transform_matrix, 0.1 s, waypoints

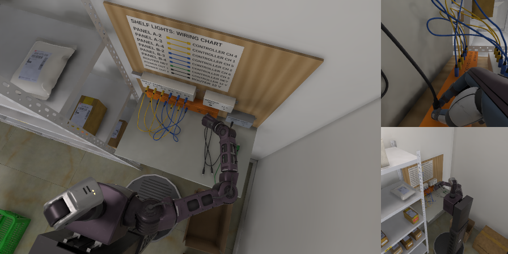R 589 -248 952, 69 8 -72, -11 99 0, 1, tips 14 29 105, 15 47 106, 6 38 53, -8 36 47, -18 35 43. Base. Camera 170 -274 1977, 31 10 -94, 32 -95 1
matrix: -0.715 -0.109 0.691 0.589 -0.079 0.994 0.076 -0.248 -0.695 0.000 -0.719 0.952; gripper: 0.001; thumb: 0.014 0.029 0.105; index: 0.015 0.047 0.106; middle: 0.006 0.038 0.053; ring: -0.008 0.036 0.047; little: -0.018 0.035 0.043
base: 0.000 0.000 0.000

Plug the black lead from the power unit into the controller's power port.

matrix: -0.705 -0.160 0.691 0.607 -0.117 0.987 0.109 -0.248 -0.699 -0.004 -0.715 0.950; gripper: 0.000; thumb: 0.015 0.054 0.095; index: 0.018 0.025 0.095; middle: 0.006 0.038 0.054; ring: -0.009 0.035 0.048
base: 0.000 0.000 0.001
